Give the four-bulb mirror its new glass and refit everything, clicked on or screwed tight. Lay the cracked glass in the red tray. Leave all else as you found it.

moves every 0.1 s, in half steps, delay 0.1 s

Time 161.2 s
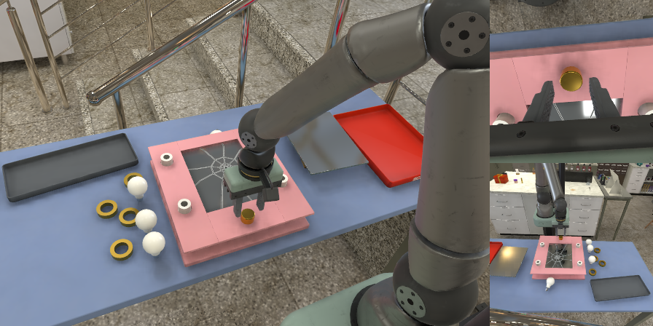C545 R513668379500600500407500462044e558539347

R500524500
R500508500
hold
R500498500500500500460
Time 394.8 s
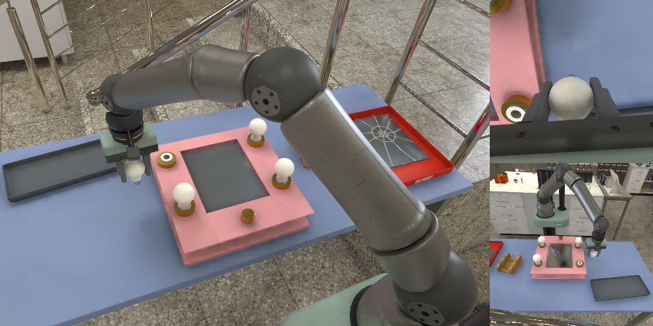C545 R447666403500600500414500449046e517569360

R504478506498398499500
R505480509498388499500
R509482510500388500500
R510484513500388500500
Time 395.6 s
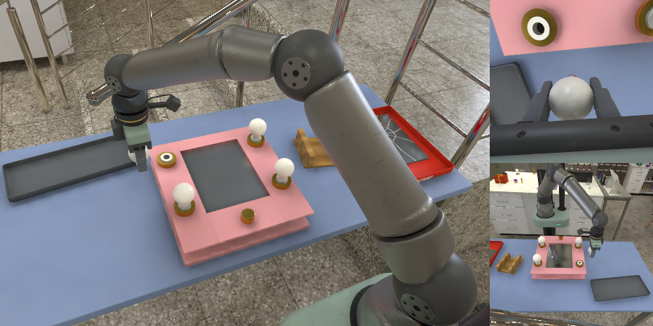C545 R450659407500600500547500412046e526568370

R514498519500388500500
R514498519500386500500
R514500519500388500500
R515502522499390502500
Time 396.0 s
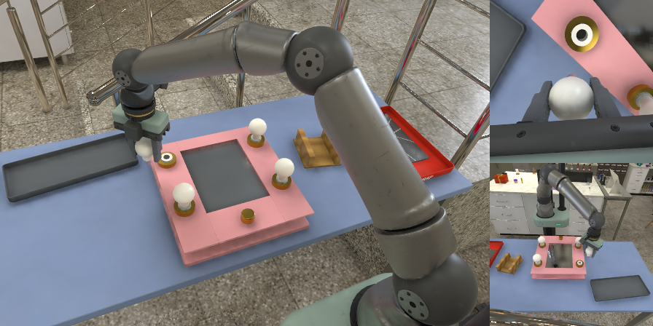C545 R454659412501600500599499488046e532571379

R516500520497396501500
R514502517500420500500
R511506515500448500500
R507504509500476500500
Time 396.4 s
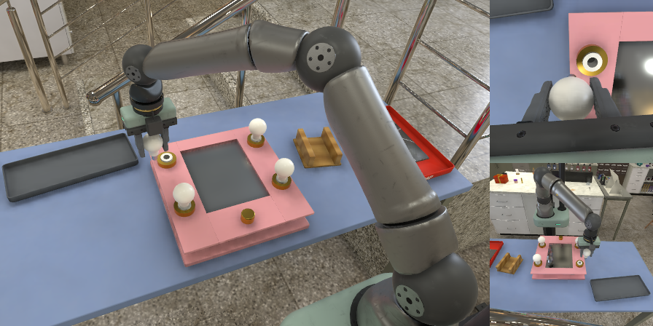C545 R456659416500600500587500550046e536573383

R503502503500492500500
R500500500
hold
R503500503500496500500
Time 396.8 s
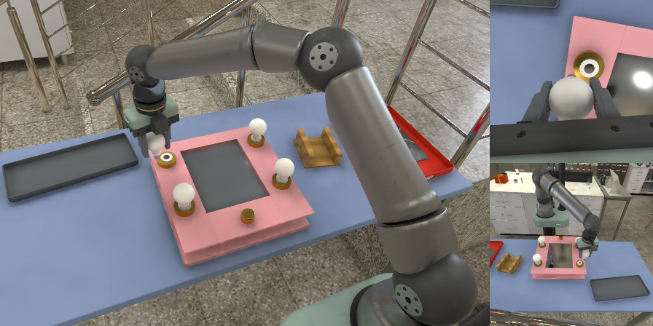C545 R457660417500600500580500560046e537573385

R515498515500474500500
R527500529499452502500
R524512525499452502500
R513524514500462500500
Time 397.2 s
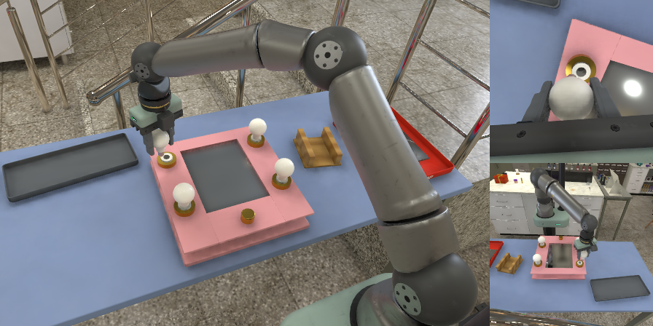C545 R461660421500600500564500577046e541574388

R503528503500480500500
R501526503500494500500
hold
R500504500
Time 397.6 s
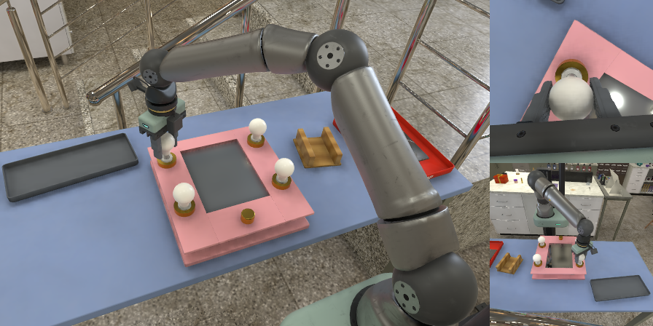C545 R462665422500600500553500585046e541577390

hold
hold
R500500500500548500500
R500500500500598500500
R500502500500616500500
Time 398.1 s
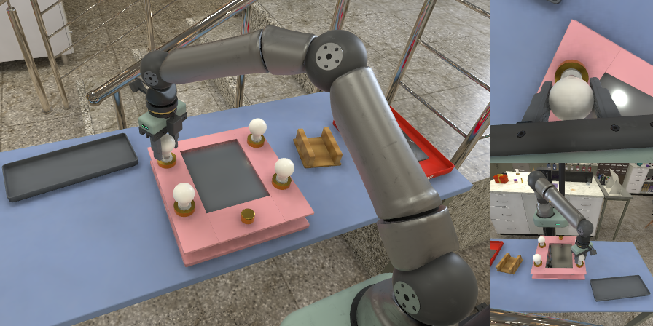C545 R462665422500600499565501576046e541576389

R500502500501616498500
R500502500501616498500
R500502500502616501500
R502500501503616499500
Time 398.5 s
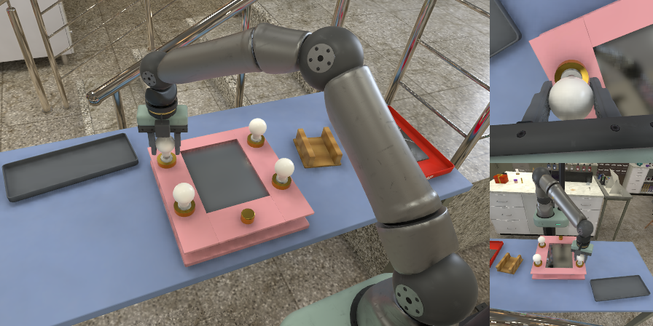C545 R462666422499600500599501488046e536572382

R502500501501614498500
R502500501500614500500
R502500501500616500500
R502500501501616498500
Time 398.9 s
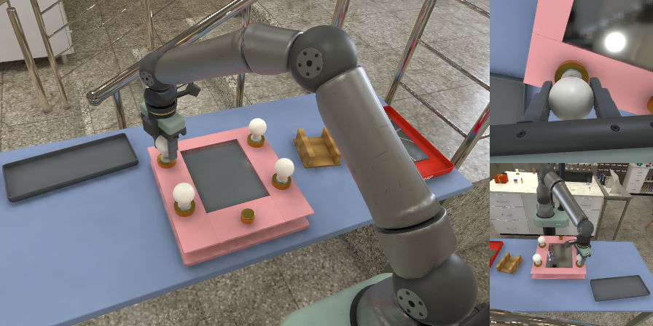C545 R462666422500600501554501416046e531570377

R502500501501616498500
R502500501500616500500
R502500501500616500500
R502500501501616498500
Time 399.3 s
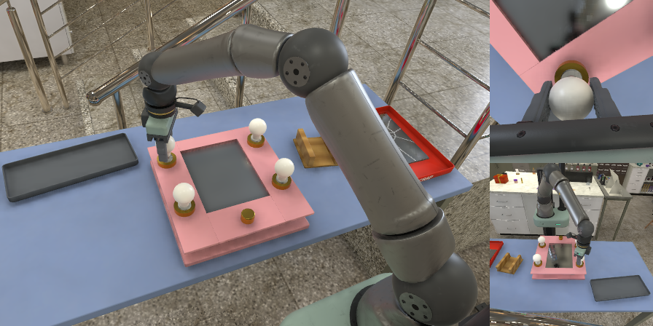C545 R462666422501600500470500405046e526569371

R503500499501616498500
R501500498502614501500
R500500500503614499500
R501500498501616498500
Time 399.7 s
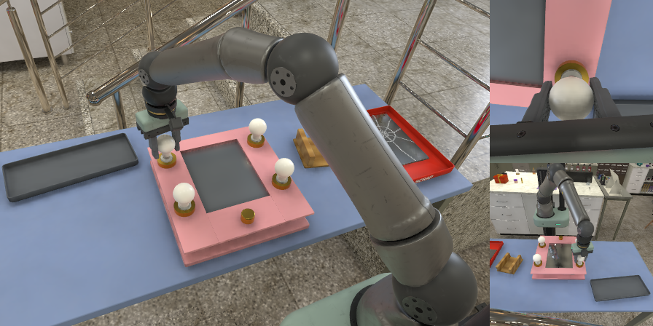C545 R462666422501600500412500452046e523569368

R501500498500616500500
R501500498501616498500
R500500500501616498500
R500500500500614500500
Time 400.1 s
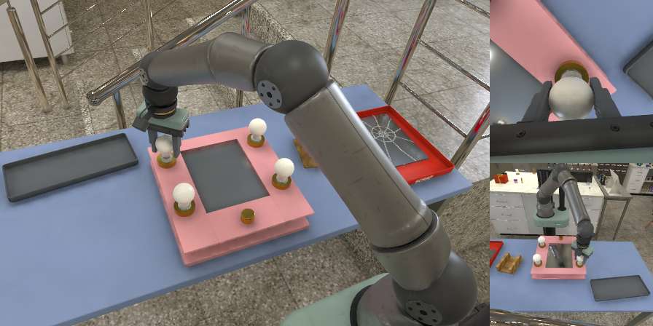C545 R462666422501600499412501548046e517570362

R500500500500614500500
R500500500501616498500
R500500500501610498500
R500500500500584500500
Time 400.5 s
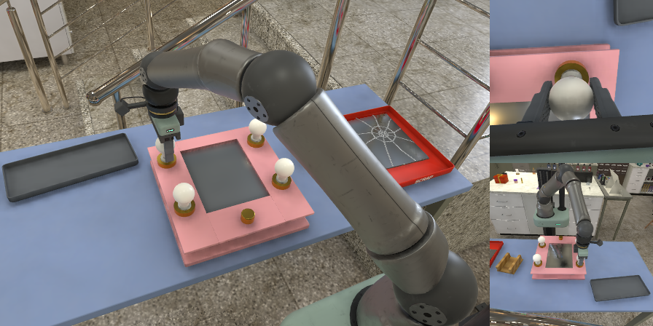C545 R462666422500600499470501595046e514571358

R500500500500554500514
R500500500500526500500
hold
hold
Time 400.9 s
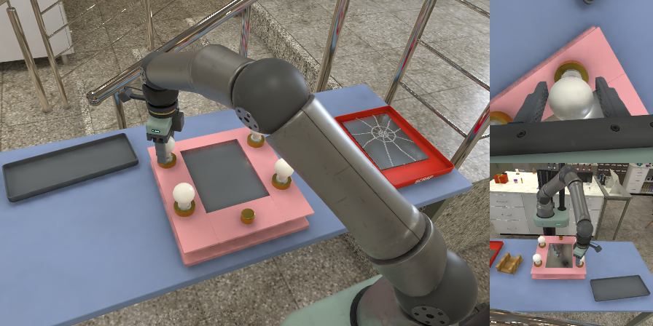C545 R462666422500600499515501599060e512572355

R500500500500490500500
R500500500500450500500
R500500500500408500500
R500500500500388500500
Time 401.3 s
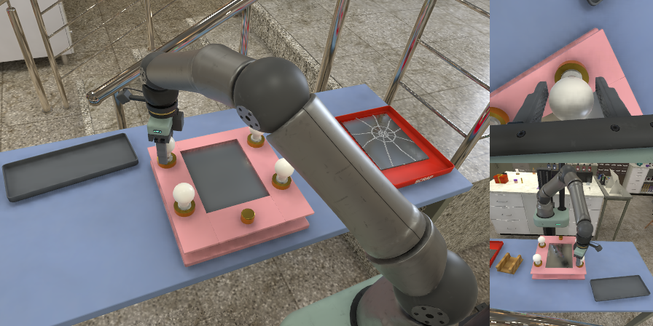C545 R462666422500600499499501600060e512571356

R500500500500386500500
R500500500500386500500
R500500500498384499500
R502500501498384499500
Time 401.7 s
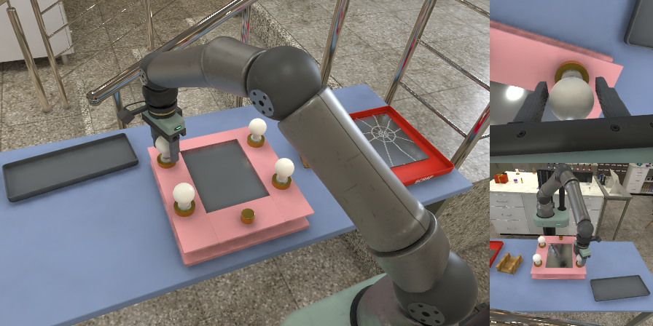C545 R462666422501600499424501565060e517570361

R500500500500384500500
R500500500500384500500
R500500500500386500500
R500500500498384499500
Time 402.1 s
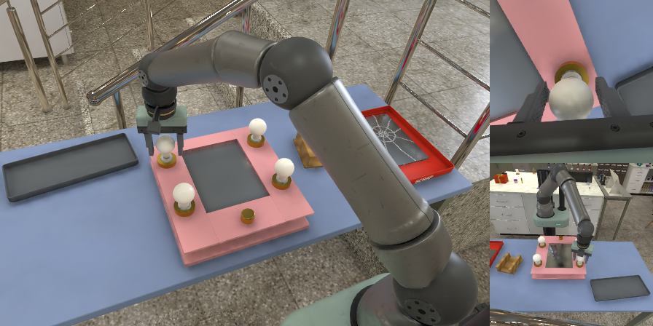C545 R462666422501600500404501471060e522569367

R500500500498384499500
R500502500498384499500
R500500500500384500500
R500500500499386502500
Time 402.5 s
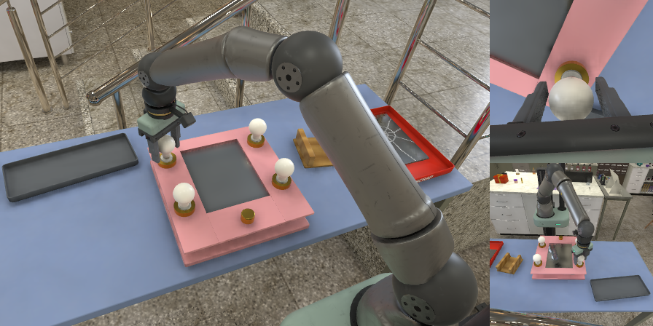C545 R462666422502600500451501413060e526569371

R500500500497386501500
R502500501498384499500
R500500500500384500500
R500500500500384500500
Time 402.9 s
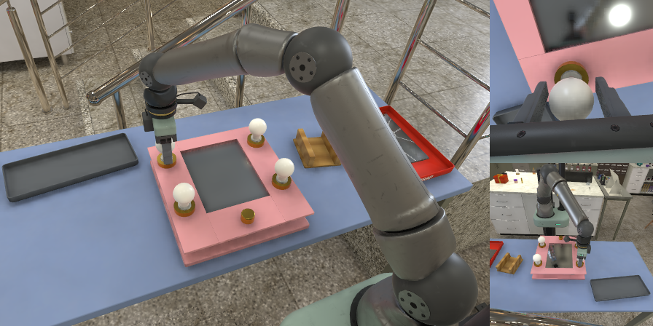C545 R462666422501600500546500411060e532570378

R500502500500384500500
R500500500500386500500
R500500500500386500500
R500500500499384502500
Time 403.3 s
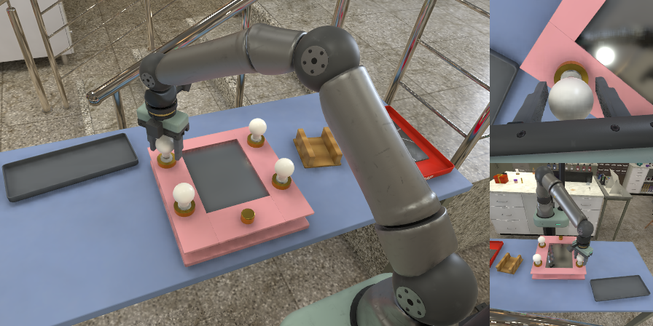C545 R462666422500600501598500479060e536573383

R498502499497384501500
R500500500500384500500
R500500500500390500500
R500500500500416500500
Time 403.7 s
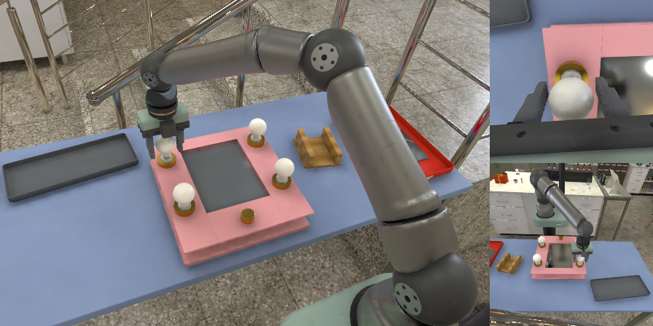C545 R462666422500600500585500553060e540575388

R500500500500448500484
R500500500500476500500
hold
hold
